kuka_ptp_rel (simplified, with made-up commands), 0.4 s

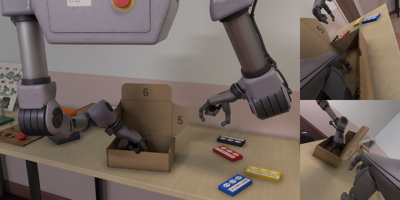R joints 10 25 73 -108 84 89, 443 -244 143, 2 16 -99, 18 97 16, 39, tips 15 9 116, 24 84 118, 5 43 75, -11 40 66, -27 38 60. L joints -11 -3 85 -146 61 103, 337 52 14, 0 0 -100, -47 89 0, 41, tips 15 -8 118, 24 -85 120, 5 -44 74, -11 -40 66, -27 -38 59. Torso joints 587. Base. Camera -650 -213 533, 94 19 -27, 19 -98 -1

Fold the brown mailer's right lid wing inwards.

R: PTP_REL {A1 -0.02, A2 0.10, A3 0.04, A4 0.06, A5 0.03, A6 0.03}
R: GRIP(39.2)
L: PTP_REL {A1 0.52, A2 -0.08, A3 -2.76, A4 0.69, A5 -1.85, A6 -1.45}
L: GRIP(41.3)
